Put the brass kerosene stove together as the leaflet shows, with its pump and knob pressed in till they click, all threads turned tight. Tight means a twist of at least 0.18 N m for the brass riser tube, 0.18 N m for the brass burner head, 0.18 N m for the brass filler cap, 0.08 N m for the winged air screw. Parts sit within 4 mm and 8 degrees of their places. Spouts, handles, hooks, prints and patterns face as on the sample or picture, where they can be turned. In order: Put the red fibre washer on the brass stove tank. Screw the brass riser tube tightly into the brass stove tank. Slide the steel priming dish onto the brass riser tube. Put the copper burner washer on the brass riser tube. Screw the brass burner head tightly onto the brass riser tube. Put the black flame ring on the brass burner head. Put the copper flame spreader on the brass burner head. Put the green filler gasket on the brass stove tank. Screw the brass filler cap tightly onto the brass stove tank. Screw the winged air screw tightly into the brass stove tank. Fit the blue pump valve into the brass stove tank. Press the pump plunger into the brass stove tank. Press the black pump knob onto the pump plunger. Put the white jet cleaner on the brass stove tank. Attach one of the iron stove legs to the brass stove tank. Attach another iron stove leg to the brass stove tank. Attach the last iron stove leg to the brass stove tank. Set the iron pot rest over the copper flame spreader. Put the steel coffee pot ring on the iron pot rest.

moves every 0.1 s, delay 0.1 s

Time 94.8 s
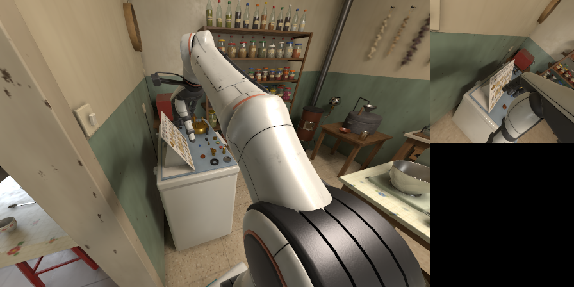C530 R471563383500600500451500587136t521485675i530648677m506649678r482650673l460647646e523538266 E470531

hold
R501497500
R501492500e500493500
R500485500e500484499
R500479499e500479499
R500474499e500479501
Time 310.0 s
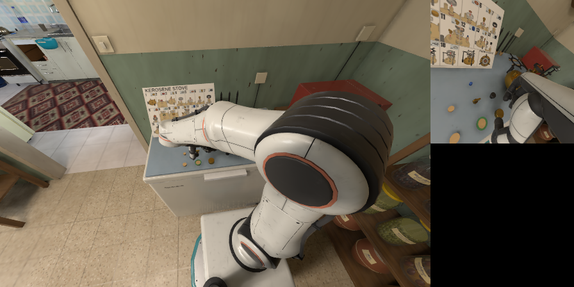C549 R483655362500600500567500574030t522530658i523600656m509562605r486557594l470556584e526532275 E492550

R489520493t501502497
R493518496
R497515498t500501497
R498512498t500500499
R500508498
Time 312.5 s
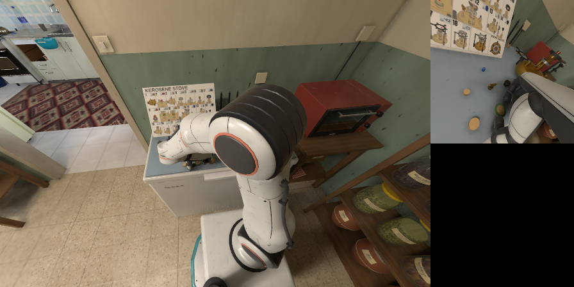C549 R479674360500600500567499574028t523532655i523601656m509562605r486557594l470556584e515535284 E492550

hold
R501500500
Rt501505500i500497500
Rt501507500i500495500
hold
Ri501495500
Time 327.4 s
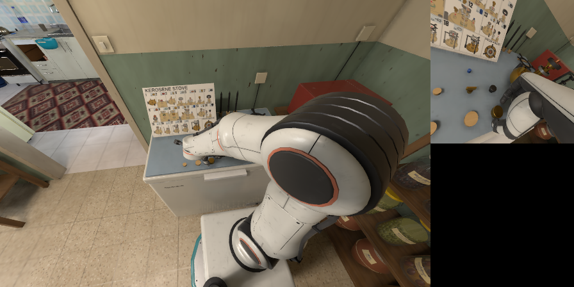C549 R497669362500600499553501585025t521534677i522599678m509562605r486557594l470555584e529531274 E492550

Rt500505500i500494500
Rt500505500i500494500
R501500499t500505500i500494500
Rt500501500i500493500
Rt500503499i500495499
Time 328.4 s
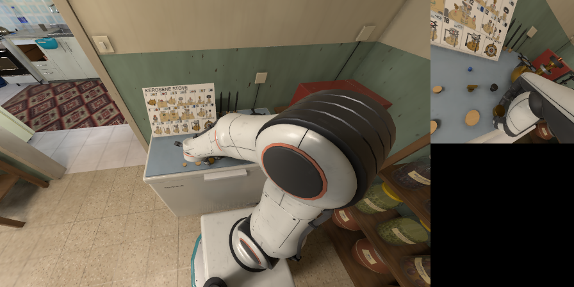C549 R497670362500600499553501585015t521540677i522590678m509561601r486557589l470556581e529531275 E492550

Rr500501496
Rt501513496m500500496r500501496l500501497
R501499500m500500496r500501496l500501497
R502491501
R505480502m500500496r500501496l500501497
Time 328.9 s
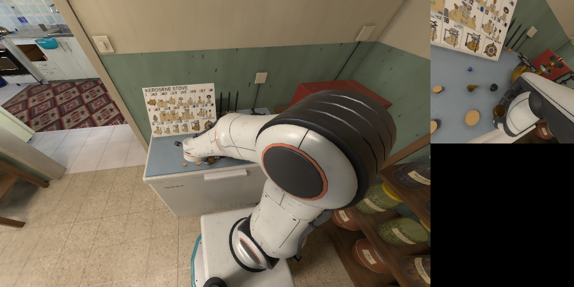C549 R497669362500600499553501585015t521540676i522590679m509562594r486558583l470558575e530531273 E492550

R513470504
R521465506m500501497r499502498l500501498
R526460508
R528456509m500502499r499502499l500501499
R529456509
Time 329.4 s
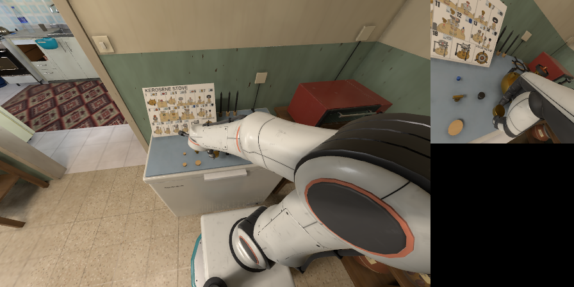C549 R506651366499600500553501585015t521540676i522590679m510563590r486560580l469559573e540531258 E492550

R529455510
R529456509
R529456510
R531458511500501500500
R534461512
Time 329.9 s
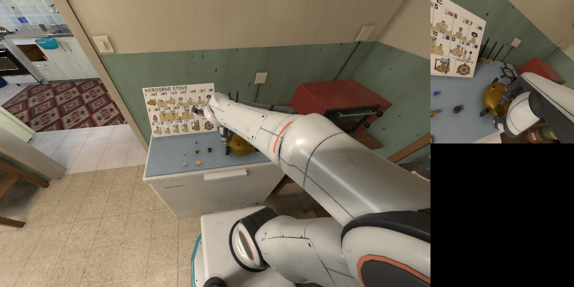C549 R522627371499600500553501585016t521540676i522591679m510564589r485560580l469560572e542533246 E492550

R539467514
R543477515
R545492516
R543508516
R531529512
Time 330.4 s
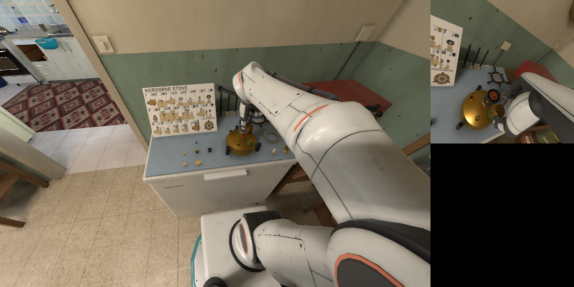C549 R544615379498600499553501585016t521540676i522591679m510564589r485560580l469560572e536533247 E492550

R516544506
R507548502
R504543501
R502536500502500499500
R501529500
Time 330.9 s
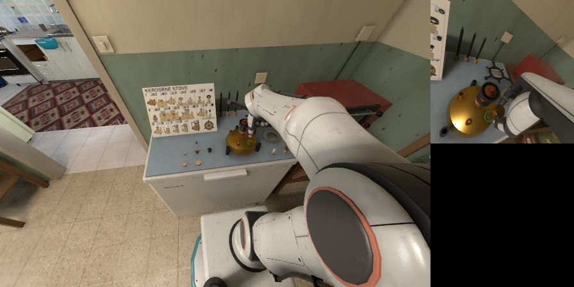C549 R552637381499600499554501584016t521540676i522591679m510564589r485560580l469560572e535531256 E492550

R500520500
R500513499t502513497
R500506499
hold
hold
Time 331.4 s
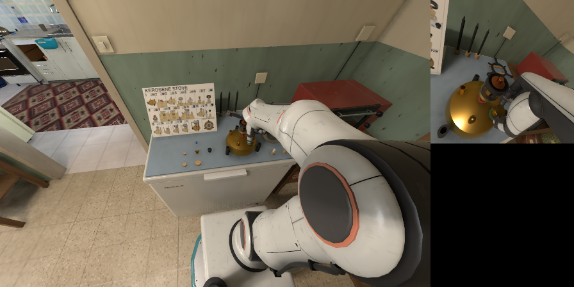C549 R552645381499600501553500585016t521540676i522591679m510564589r485560580l469560572e535531259 E492550

hold
R500500500
R500501500
R500503499
R501504499
R501505499
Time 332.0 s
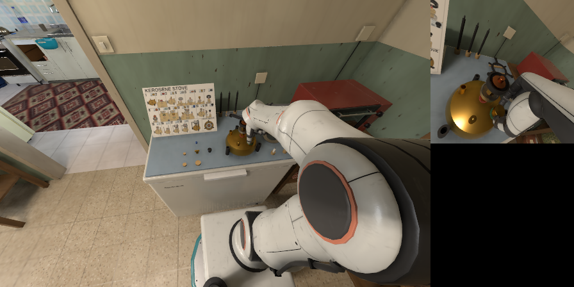C549 R552646381499600501553500585016t521540676i522591679m510564589r485560580l469560572e535531260 E492550

R500505500
R500505500
R500505500
R500499500
hold
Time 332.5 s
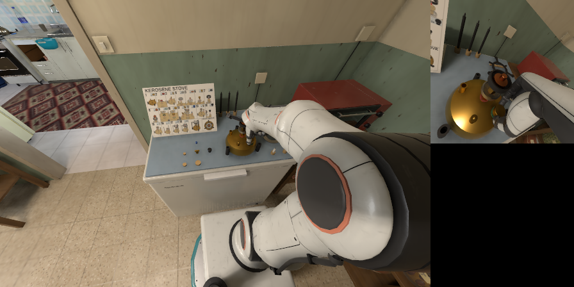C549 R552648382499600501553500585016t521540676i522590679m510564589r485560580l469560572e535531261 E492550

hold
hold
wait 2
R500500499500506499500
R499500498499512499500
R499500499499514500500
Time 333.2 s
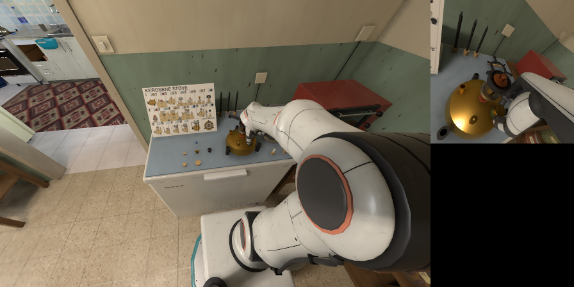C549 R552648381500600500560500580016t521541676i522591679m510564589r485560580l469560572e536531262 E492550

R500500499500514500500
R500500499500514500500
R499500499500513500500
R500500499499509500500
hold
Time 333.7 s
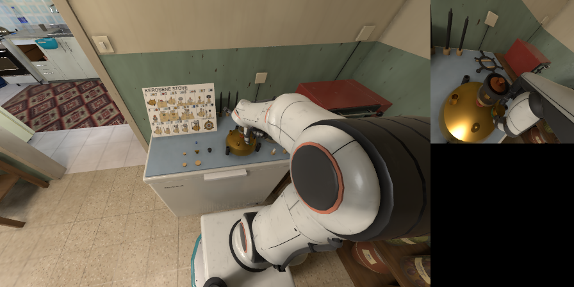C549 R552648381500600501577500564016t521541676i522591679m510564589r485560580l469560572e536531267 E492550

hold
Rt501507498i501493498m500500501r500500501l500500501
Rt500499500i500501500m500500502r500499502l500499502
Rt499495500i500505500m500499504r500499503l501499503
Rt494496500i505503500m500499504r500499503
Rt487500500i513499500m500500504r500500503l501500502
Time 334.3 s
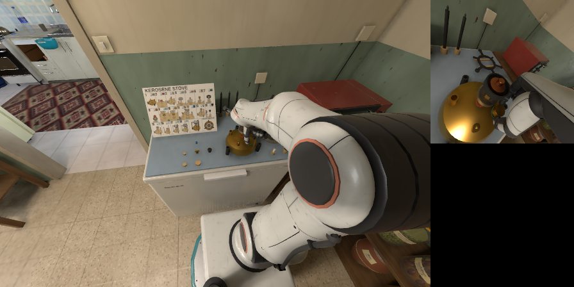C549 R552648381500600500577500563021t520537676i523595679m510563593r486559583l469559575e536531267 E492550

Rt481507500i518493500m500500503r500500503l500500502
Rt483511500i517490500
Rt491510500i508490500m500500502r500499502l501499502
Rt501510500i500491499
Rt507510499i495490498m500500502r500500502
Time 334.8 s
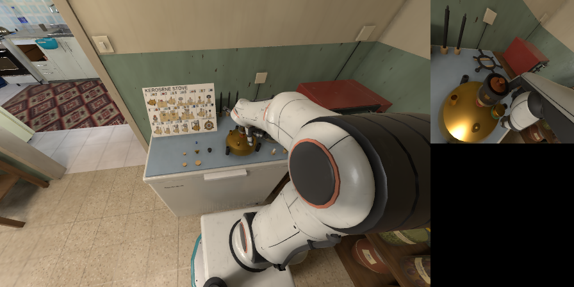C549 R552648381500600500577500563004t500548676i543584679m510563597r486559586l469558578e536531267 E492550

Rt509506500i495493498r500500501l500500501
Ri495494498r500500501
Rt508503500i494495498
Rt510502499i493496498m500500501
Rt512502499i491496498r500500501
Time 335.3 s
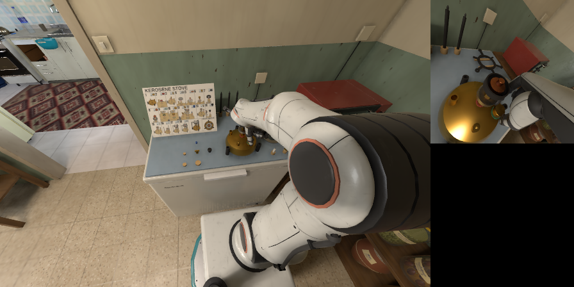C549 R552648381500600500577500563005t504548677i538585679m510563598r486559587l469558579e536531267 E492550

Rt513503498i490496497
Rt514504498i490494497
Rt514506498i491493497
Rt512508498i493491498l501500501
Rt507499500i495500500
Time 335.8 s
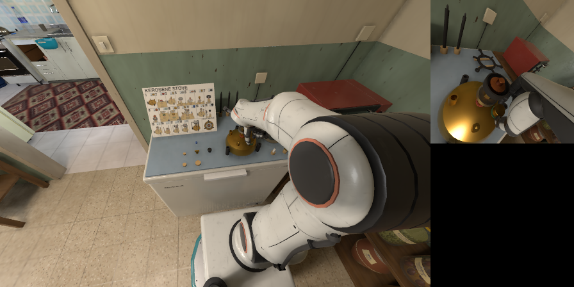C549 R552648381500600500577500563015t519541677i523592679m510563599r486559588l469558579e535531267 E492550

Rt504497500i498502500
Rt502495500i499504500
Rt498496499i502503499
Rt489499500i509500500
Rt481505500i517495500
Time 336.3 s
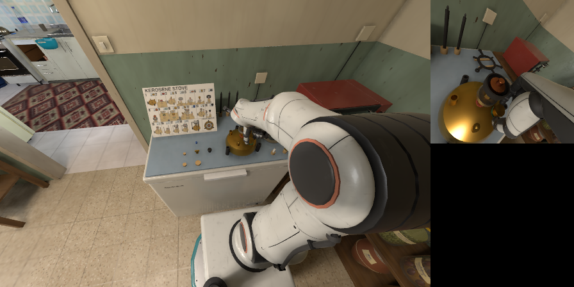C549 R552648381500600500577500563022t519536676i524595679m510563599r486559588l469558580e536531267 E492550

Rt479510500i520490500
Rt486511499i513490499
Rt496511500i504490499
Rt504510500i496491499
Rt508509499i494490498
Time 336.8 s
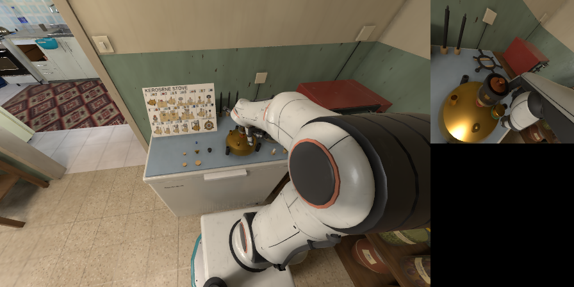C549 R552648381500600500577500563002t500550676i542583679m510563599r486559588l469558580e536531267 E492550

Rt508505500i495493498
R500500499t509503500i495494498
Rt510502500i494495498
Rt512502499i492496498
Rt513502498i490496497
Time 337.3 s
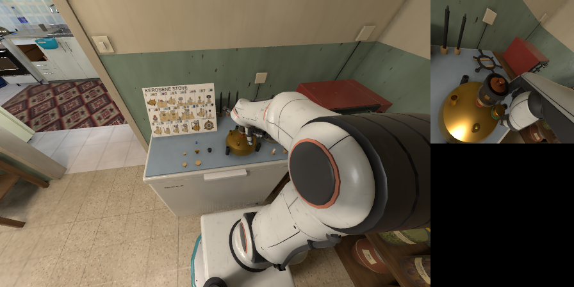C549 R552648381500600500577500563007t505547676i537586680m510563599r486559588l469558580e536531267 E492550

Rt514503498i489495497
Rt514505498i490493497
Rt513507498i492492497
Ri496491498
Rt505498500i497500500
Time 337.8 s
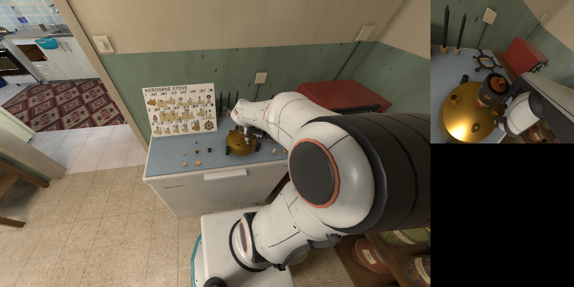C549 R552648381500600500577500563015t520541676i522592679m510563599r486559588l469558580e535531267 E492550

Rt503495500i499503500
Rt501495500i499503500
Rt493497500i506502500
Rt484502500i515498500
Rt479508500i520492500
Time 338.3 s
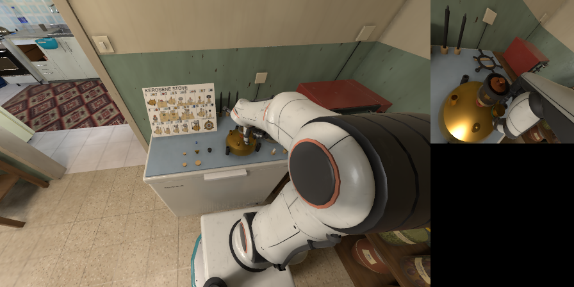C549 R552648381500600500577500563021t515537676i527595679m510563599r486559588l469558580e536531267 E492550

Rt482511500i517490500
Rt492511500i507490499
Rt502511499i499490498
Rt508510499i494490498
Rt509506500
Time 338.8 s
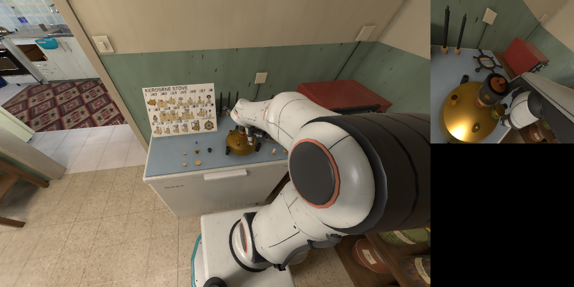C549 R552648381500600500577500563001t501551676i542583679m510563599r486559588l469558580e536531267 E492550

Rt508504500i495494498
Rt509503500i494495498
Rt510502499i492496497
Rt512502498i491496497
Rt514503498i490495497
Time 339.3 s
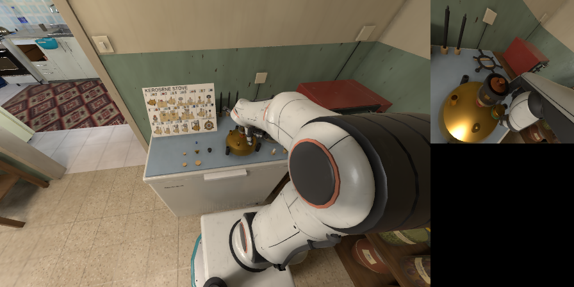C549 R552648381500600500577500563009t507546676i535588679m510563599r486559588l469558580e536531267 E492550

Rt514504498i490494497
Rt514506498i491492497
Rt511508498i494491498
Rt506499500i496499500
Rt503496500i498502500
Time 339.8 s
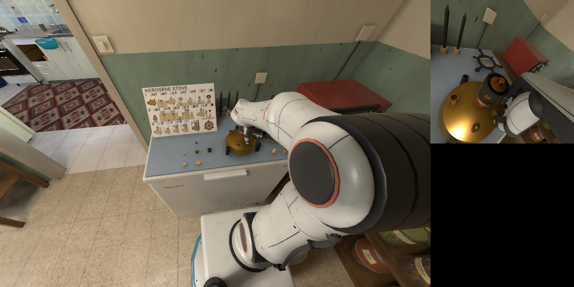C549 R552648381500600500577500563016t521541676i521593679m510563599r486559588l469558580e536531267 E492550

Rt502495500i499503500
R500500500t497496500i503502500
Rt487500500i511499500
Rt480506500i519494500
Rt479511500i519490500
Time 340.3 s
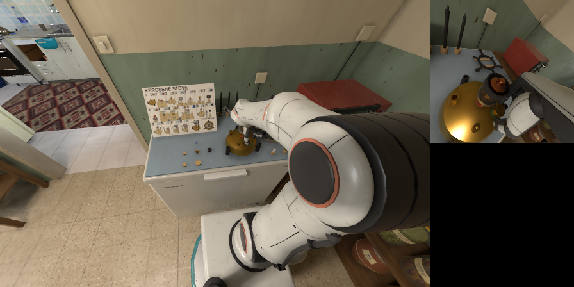C549 R552648381500600500577500563019t511538677i532593679m510563599r486559588l469558580e536531267 E492550

Rt488511500i512490499
Rt498510500i502490499
Rt506510499i495490498
Rt508509499i494491498
Rt508504500i495494498
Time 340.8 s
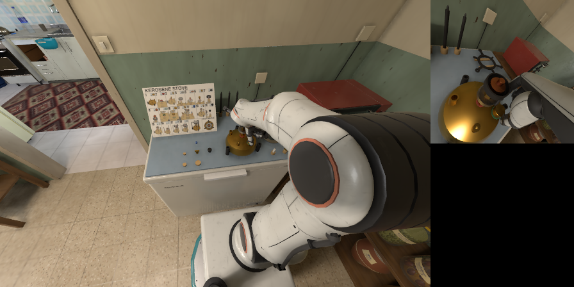C549 R552648381500600500577500563001t501550676i541582679m510563599r486559588l469558580e536531267 E492550

Rt509503500i495495498
Rt510502500i493496498
Rt512502499i491496498
Rt513502498i490496497
Rt515504498i490495497
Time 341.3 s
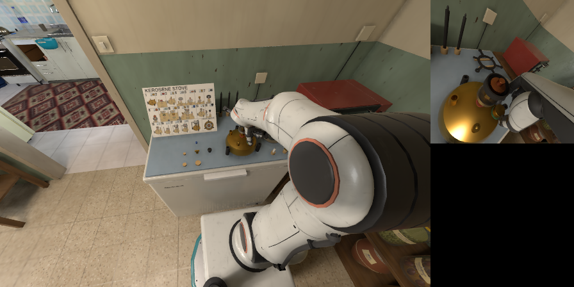C549 R552648381500600500577500563011t509544677i533589680m510563599r486559588l469558580e536531267 E492550

Rt514506498i491493497
Rt512508498i493492498
Rt509508498
Rt504498500i497501500
Rt503495500i499503500
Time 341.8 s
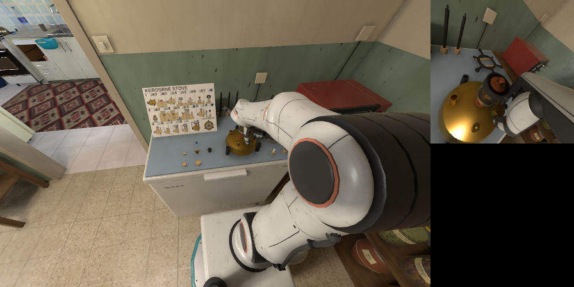C549 R552648381500600500577500563016t522541677i522592679m510563599r486559588l469558580e535531267 E492550

Rt500495499i500503499
Rt492498499i508501499
Rt482503500i516497500
Rt478509500i520492500
Rt484511500i515490500
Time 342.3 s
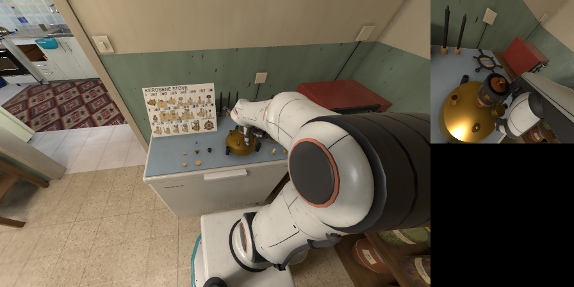C549 R552648381500600500577500563017t506540676i537592679m510563599r486559588l469558580e536531267 E492550

Rt494511500i505490499
Rt503510500i497490499
Rt508510499i494490498
Rt508505500i495493499
Rt508504500i495494498
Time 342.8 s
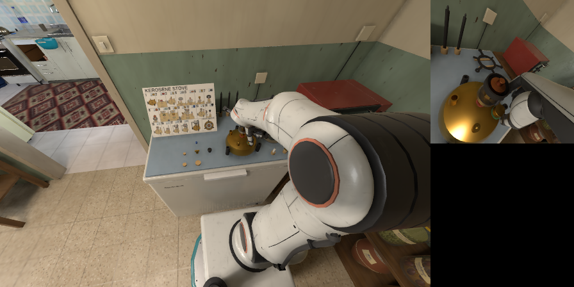C549 R552648381500600500577500563002t501550676i541583679m510563599r486559588l469558580e536531267 E492550

Rt510503500i494495498
Rt511502499i492496497
Rt513502498i491496497
R500500499t514503498i490495497
Rt514505498i490494498
